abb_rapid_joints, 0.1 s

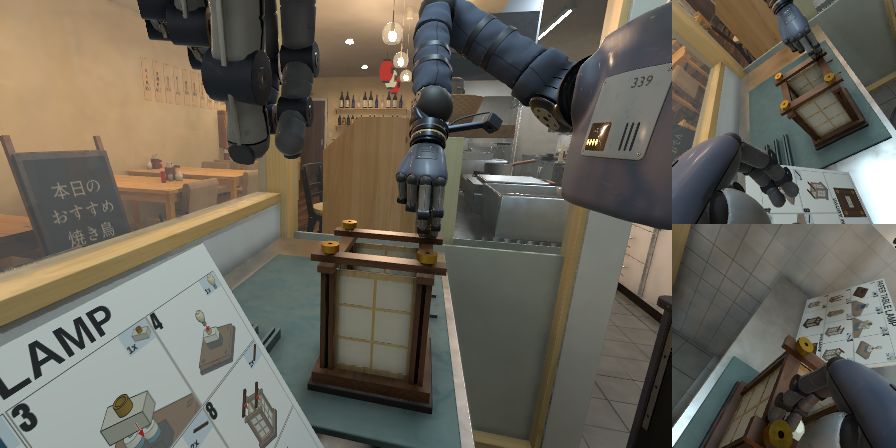R joints 133 27 -144 134 74 -9 33, 356 -42 239, 0 0 -100, 23 97 0, 17, tips 14 30 124, 24 63 125, 6 63 125, -10 42 56, -22 41 51. L joints 88 60 -65 72 119 -102 -69, 520 371 384, 0 0 -100, 0 100 0, 20, tips 15 -29 124, 24 -65 125, 6 -64 125, -10 -40 66, -21 -39 60. Torso joints 761. Base. Camera 482 520 380, 4 -97 -24, -100 -5 2
T_ROB_R: MoveAbsJ [132.5,27.3,-143.6,133.9,74.4,-8.8,32.8], vmax, fine, tool0;
T_ROB_R: g_MoveTo 17.3;
T_ROB_R: Set_thumb [14.1,30.4,124.0];
T_ROB_R: Set_index [24.0,62.5,125.2];
T_ROB_R: Set_middle [5.9,63.0,124.8];
T_ROB_R: Set_ring [-9.7,42.0,56.0];
T_ROB_R: Set_little [-21.8,41.2,50.9];
T_ROB_L: MoveAbsJ [88.2,60.4,-64.6,72.0,118.8,-102.2,-68.9], vmax, fine, tool0;
T_ROB_L: g_MoveTo 20.2;
T_ROB_L: Set_thumb [14.8,-29.2,124.1];
T_ROB_L: Set_index [23.6,-64.6,125.2];
T_ROB_L: Set_middle [6.5,-64.2,125.1];
T_ROB_L: Set_ring [-9.8,-40.3,66.1];
T_ROB_L: Set_little [-21.4,-39.1,59.6];
Set_torso [760.8];
Set_base [0.0,0.0,0.0];

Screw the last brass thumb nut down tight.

T_ROB_R: MoveAbsJ [123.6,35.2,-132.0,137.3,61.4,-26.6,50.4], vmax, fine, tool0;
T_ROB_R: g_MoveTo 2.3;
T_ROB_R: Set_thumb [18.1,44.4,120.0];
T_ROB_R: Set_index [22.8,56.5,123.4];
T_ROB_R: Set_middle [6.1,56.8,122.1];
T_ROB_R: Set_ring [-10.7,43.0,56.0];
T_ROB_R: Set_little [-21.8,42.2,50.9];
T_ROB_L: g_MoveTo 20.4;
T_ROB_L: Set_thumb [14.7,-29.1,124.5];
T_ROB_L: Set_index [23.3,-64.5,125.7];
T_ROB_L: Set_middle [6.5,-64.1,125.1];
T_ROB_L: Set_ring [-9.9,-40.2,65.3];
T_ROB_L: Set_little [-20.8,-39.2,59.1];
